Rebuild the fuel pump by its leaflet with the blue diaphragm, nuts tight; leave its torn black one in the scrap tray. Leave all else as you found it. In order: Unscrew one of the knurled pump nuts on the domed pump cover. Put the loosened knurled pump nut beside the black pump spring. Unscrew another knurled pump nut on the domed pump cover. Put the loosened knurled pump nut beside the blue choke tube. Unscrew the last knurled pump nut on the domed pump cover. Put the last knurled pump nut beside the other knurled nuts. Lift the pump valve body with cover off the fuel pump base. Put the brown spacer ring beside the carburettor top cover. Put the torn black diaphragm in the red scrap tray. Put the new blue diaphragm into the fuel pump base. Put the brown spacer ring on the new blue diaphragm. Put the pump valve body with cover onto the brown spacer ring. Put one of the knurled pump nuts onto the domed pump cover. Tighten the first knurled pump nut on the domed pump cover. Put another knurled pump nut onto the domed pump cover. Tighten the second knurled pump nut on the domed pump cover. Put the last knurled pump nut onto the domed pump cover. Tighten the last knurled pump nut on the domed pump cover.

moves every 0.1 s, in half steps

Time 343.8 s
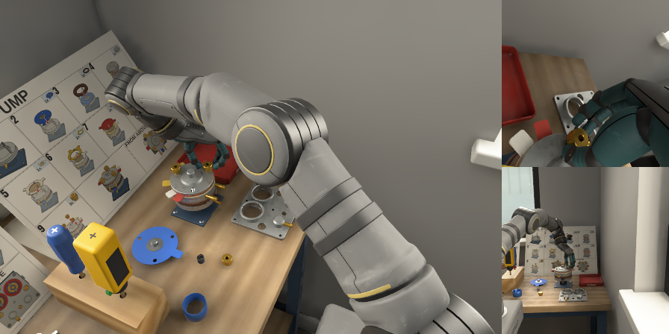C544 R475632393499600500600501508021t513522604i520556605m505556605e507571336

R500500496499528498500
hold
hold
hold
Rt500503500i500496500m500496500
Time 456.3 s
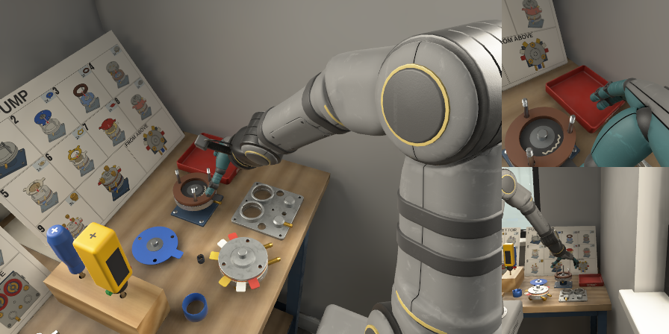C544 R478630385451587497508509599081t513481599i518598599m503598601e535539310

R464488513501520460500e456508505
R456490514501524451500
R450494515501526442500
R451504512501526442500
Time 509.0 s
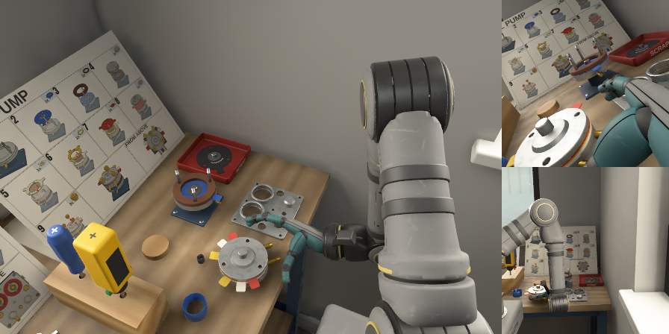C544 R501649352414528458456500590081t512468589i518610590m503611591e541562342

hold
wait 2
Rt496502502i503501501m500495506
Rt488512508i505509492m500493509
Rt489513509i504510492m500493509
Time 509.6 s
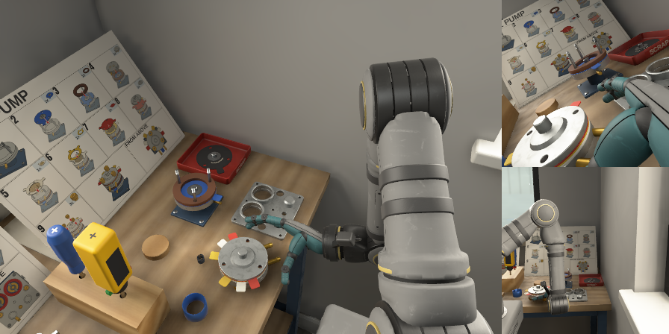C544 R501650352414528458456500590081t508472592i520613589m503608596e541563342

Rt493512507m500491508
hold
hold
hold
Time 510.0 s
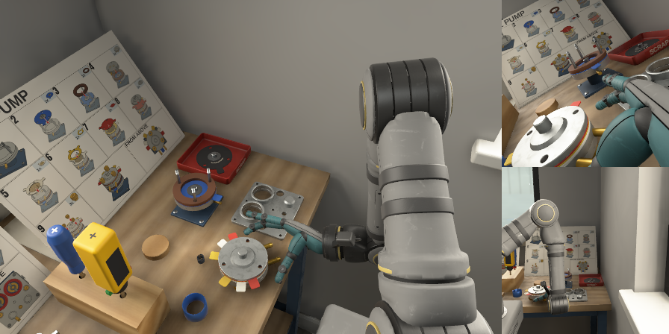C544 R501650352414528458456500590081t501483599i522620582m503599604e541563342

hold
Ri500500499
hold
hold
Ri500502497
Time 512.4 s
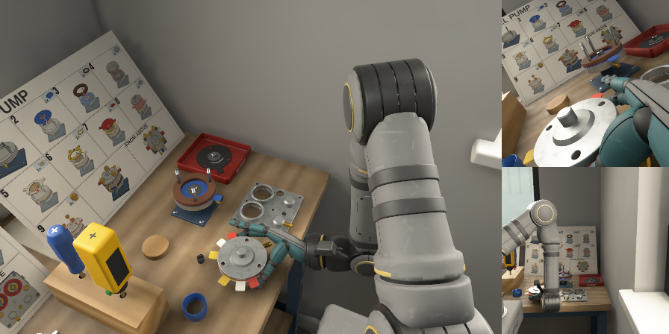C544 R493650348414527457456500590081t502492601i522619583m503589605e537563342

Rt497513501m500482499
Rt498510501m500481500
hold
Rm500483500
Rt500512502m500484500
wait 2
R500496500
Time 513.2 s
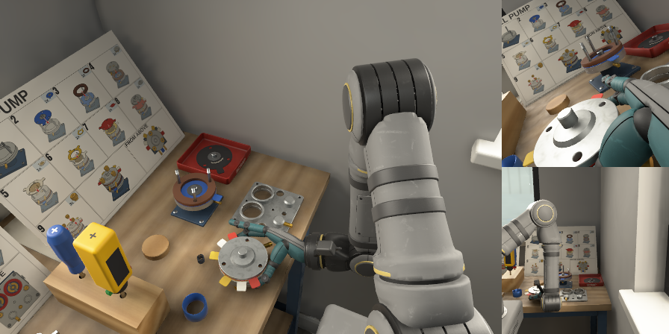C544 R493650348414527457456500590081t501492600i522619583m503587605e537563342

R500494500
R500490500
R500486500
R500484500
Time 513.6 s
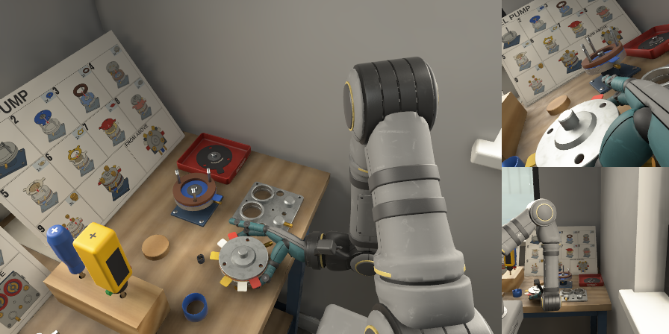C544 R493649348414527457456501590081t499492600i522620583m502587605e537562342

R498484501
hold
R500492500
hold
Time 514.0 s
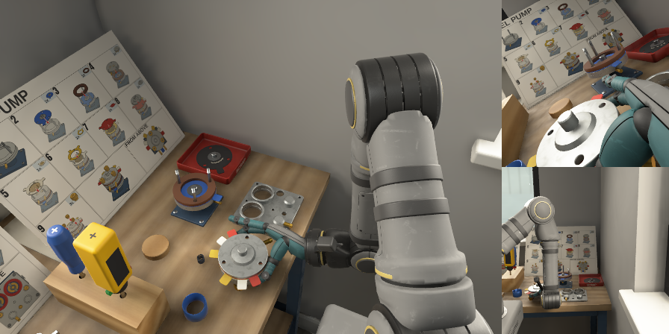C544 R493648348414527457456500590081t498492600i522620583m502586605e537560340

hold
hold
hold
R498496501
R498492501498502501500
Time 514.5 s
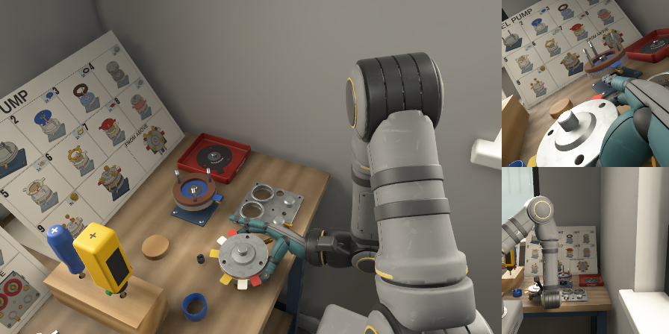C544 R493647348414527457456500590081t498492599i522620582m502586605e537560340

R496484502495502503500
R496478502493504503500
R493472508493504503500
R489466514495504503500
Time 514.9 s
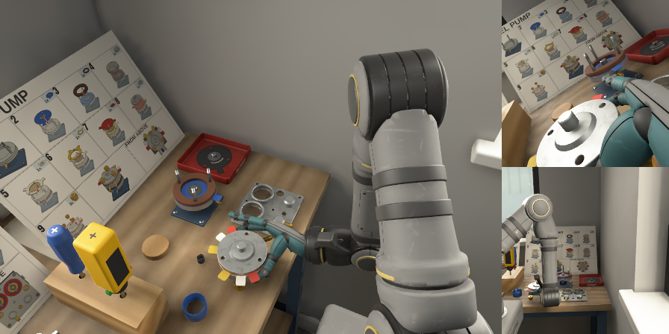C544 R492644348413525458457503590081t498492599i522620582m502586605e537558338

R485462520495504503500
R482460526496504502500
R480458532496506502500
R475458536498508501500
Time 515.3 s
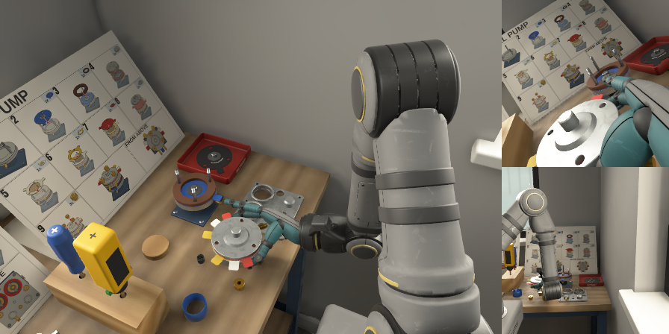C544 R490638352411523459459504591081t498492599i522620582m502586605e537553334

R471458542500512500500
R469460546500516500500
R466462549500522500500
R465464552500526500500
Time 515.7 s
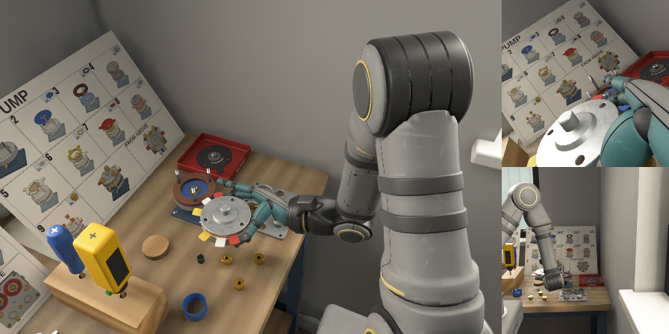C544 R485632360409522466467505594081t498492599i522620582m502586605e536549328

R466468554500530500500
R464474555500534500500
R464482555500540500500
R461488554502544499500
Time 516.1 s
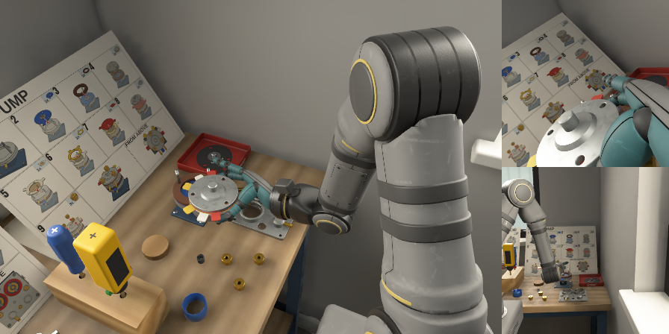C544 R479628369404522483484505599081t498492599i522620582m502586605e534546324

R462494551502546499500
R463498549499546498500
R465500548499546498500
R468500544499544498500
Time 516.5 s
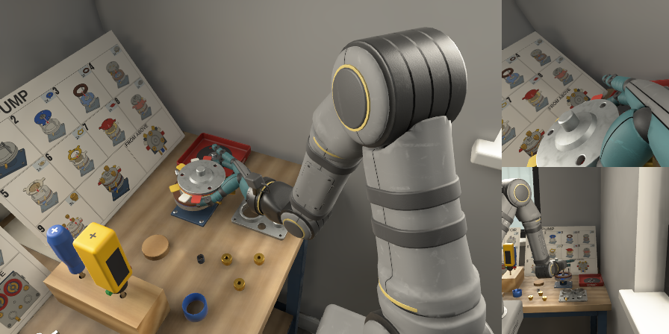C544 R473627378403522507509505600081t498492599i522620582m502586605e529546322

R471500541500540500500
R473502535500536500500
R477502531500530500500
R481502525499526498500
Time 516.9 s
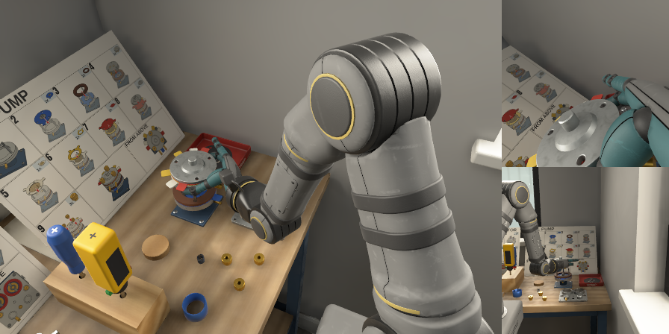C544 R469627385406522527529505596081t498492599i522620582m502586605e525547322

R486502518499520498500
R490500511500514500500
R495498507500508500500
hold
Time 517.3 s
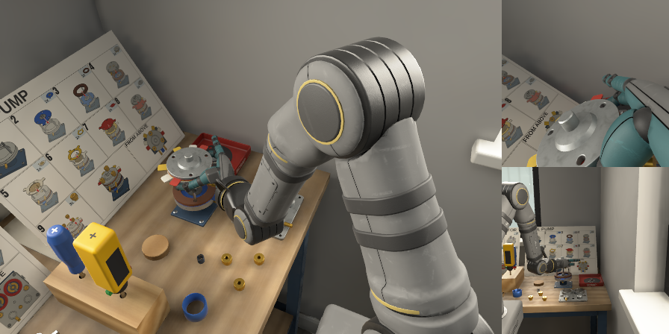C544 R467628388409522536538505592081t498492599i522620582m502586605e522548323

hold
R500498500
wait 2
R500502500501500497500
R500506500
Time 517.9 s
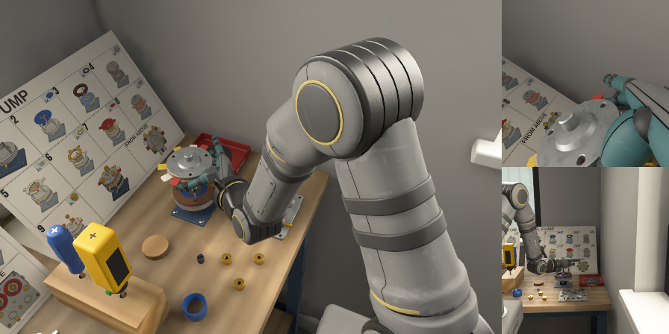C544 R467628388410523536538505592081t498492599i522620582m502586605e522548323

R498510501502500495500
R498510501
R498510501
R500508500
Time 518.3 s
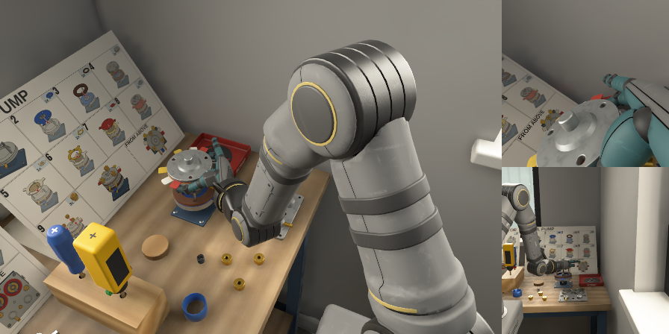C544 R467630388410524537538503592081t498492599i522620582m502586605e521549324

R500506500
R500506500
hold
hold
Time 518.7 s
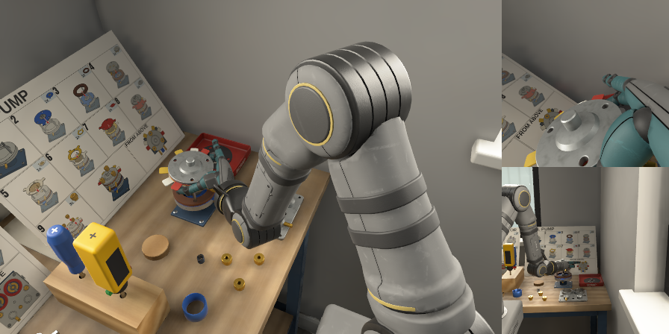C544 R467631388410524537539503592081t498492599i522620582m502586605e521550324

hold
hold
R500502500
R500504500
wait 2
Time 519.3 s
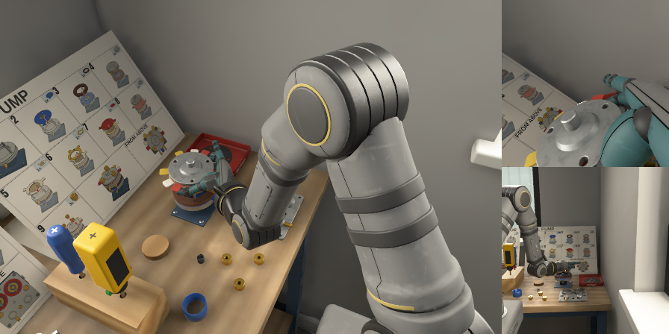C544 R467632388410524537539503592081t498492599i522620582m502586605e520550325

hold
R499504498497500493500
R497510499496500487500
R497514499496500487500
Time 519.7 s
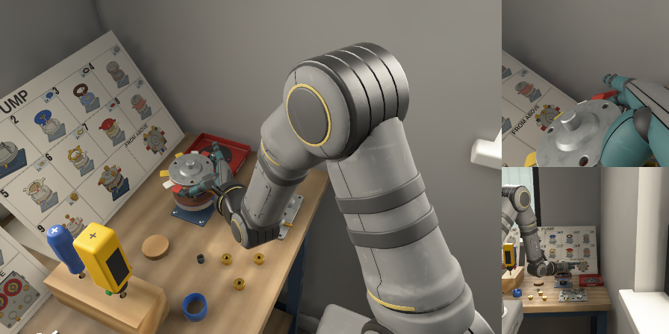C544 R467633388411529536539503592081t498492599i522620582m502587605e520550325

R498514501498500490500
R500512500497500495500
R500510500
R500510500
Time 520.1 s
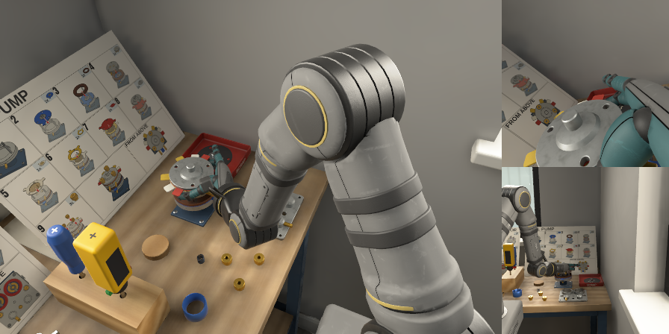C544 R466635388412532536539503592081t498492599i522620582m502586605e520551325

R500510500
hold
hold
hold
hold
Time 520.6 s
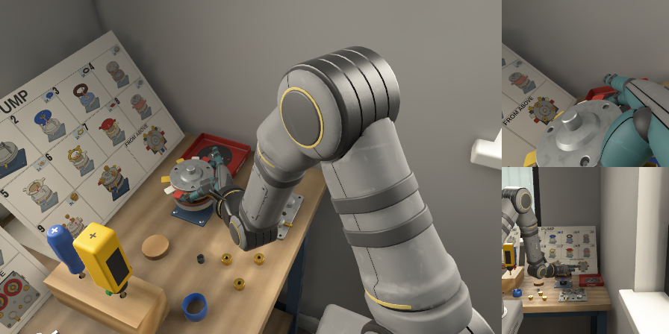C544 R466636388412532536539503592081t498492599i522620582m502586605e519552326

R499504498499500498500
R499508498498500496500
R499512498
R499512498498500496500
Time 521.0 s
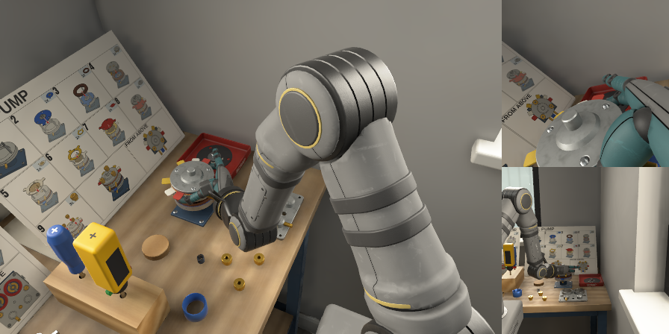C544 R466638388413533536539503592081t498492599i522620582m502587605e519552326

R499510498
R499508498
hold
hold
hold
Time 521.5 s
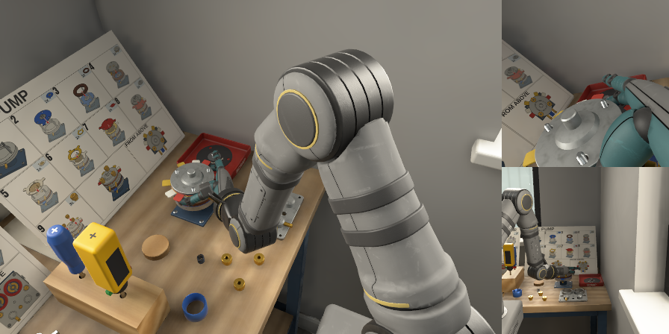C544 R466639388413534536539503592081t499492600i522620582m503587605e518553327

Rt493500499i500500499m500507499
Rt484497495m500516497
Rm500520494
R501502502t490497496m500515496
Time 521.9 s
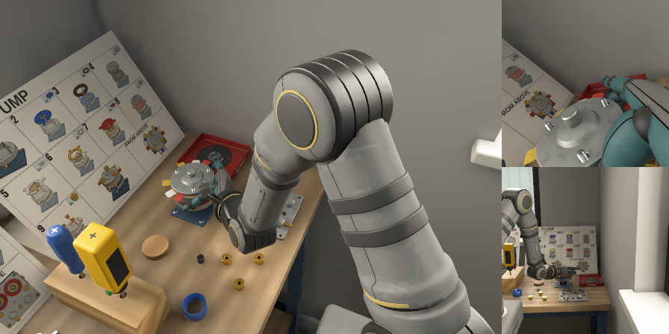C544 R466639388413534536539503592081t485490596i522619584m503604601e518553327

Rm500501500
Rm500494503
Ri501503496m500492503
hold
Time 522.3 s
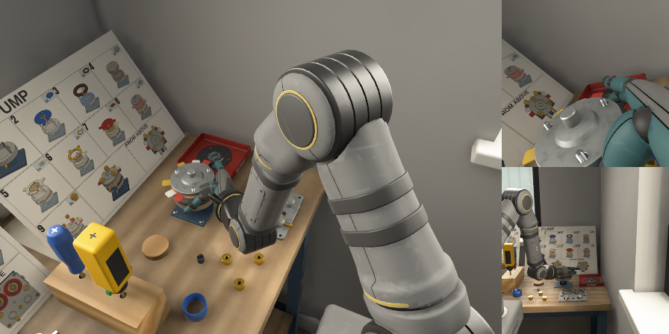C544 R466639388413534536539503592081t483488594i522619584m503600603e518553327

hold
R514498493
R530498488i500502497
R543498484
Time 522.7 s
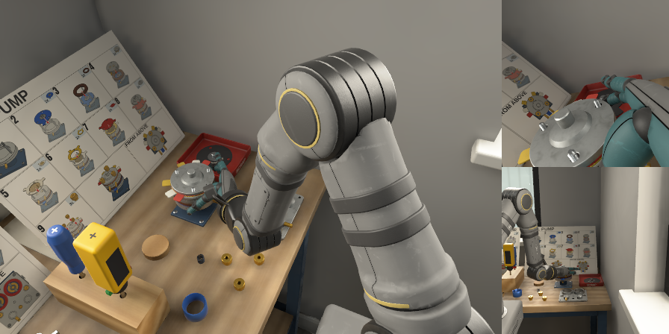C544 R469639387413534536539503592081t483488595i522619584m503598603e519552327

R545500483
R533500486
hold
hold
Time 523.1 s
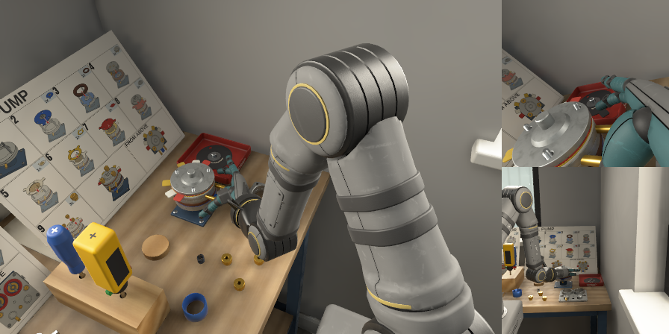C544 R474639384413534536539503592081t483488595i522619584m503598603e521551326

hold
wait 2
R517480494505496496500
R531462485506492490500
R537452480507488477500
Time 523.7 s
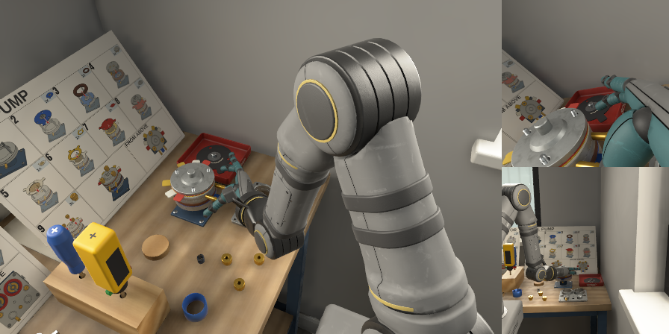C544 R477636383413536534537500593081t483488595i522619584m503598603e523549324

R530454479504484463500
R519464480501484446500
R511472481498484435500
R510476475495480429500
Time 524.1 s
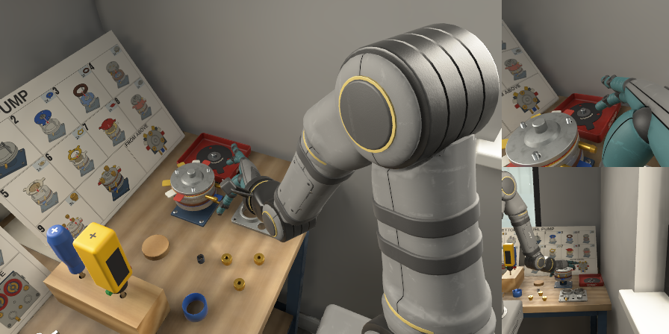C544 R481631380425560528527490596081t483488595i522619583m503598603e529540312

R512480470492476428500
R517482461493470430500
R521484457491464431500
R523486451491456435500
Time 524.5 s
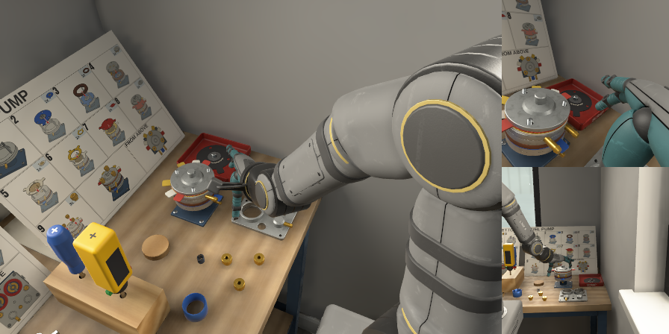C544 R485629373450586515507487599081t483488595i522619583m503598604e535536298

R524488449491450440500
R524492453492444446500
R522496458493440452500
R521498466494436459500
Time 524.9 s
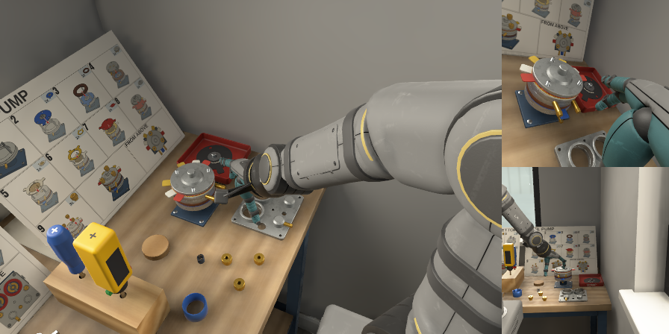C544 R490629365476597500473494596081t483488595i522619583m503598604e541535290

R518500469494432465500
R518504472496428473500
R517506474499424479500
R516508479499422485500
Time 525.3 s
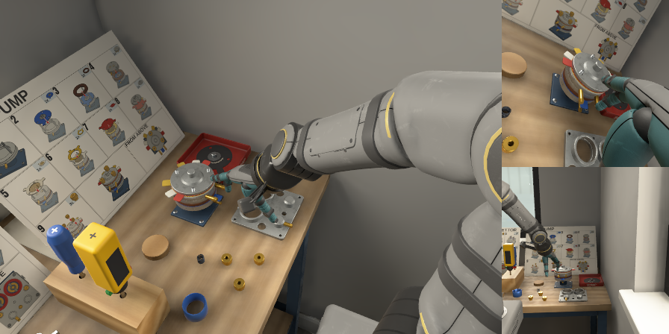C544 R493629360493599492438502578081t483488595i522619583m503598604e545535290

R517510481502422490500
R516512482502422495500
R516512482504422498500
R516514483506422499500
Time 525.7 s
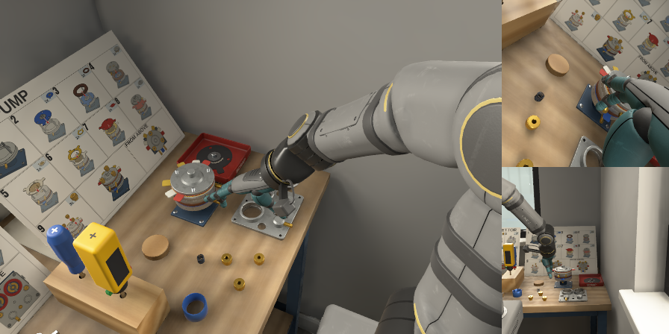C544 R496631356500600491411504545081t483488595i522620583m503598604e543535294

R515516484507422501500
R515516486508422503500
R515516486508422503500
R515516486509422505500i500501498
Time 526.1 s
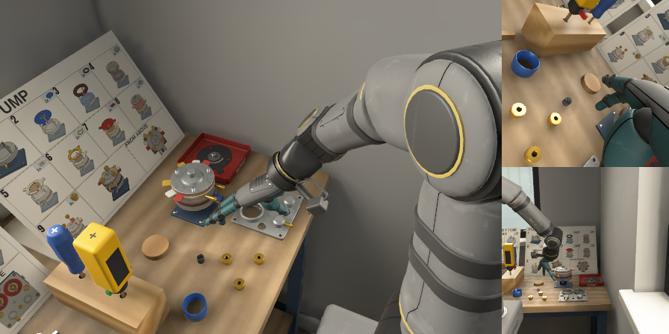C544 R499634354502600497400502503081t483488595i522620583m503598604e537536299

R514516487507426505500e463512540
R511512490504446505500
hold
hold
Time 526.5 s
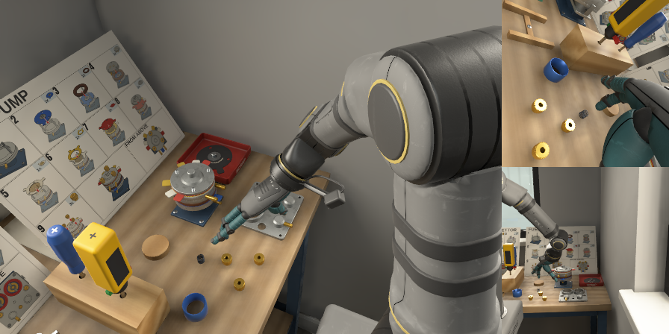C544 R501635353500600500403500475081t483488595i522619584m503598604e532537304

hold
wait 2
R498500501t503500501i500499501
Rt512500505i499489510m501497501
Rt516502507i499482515m502494502
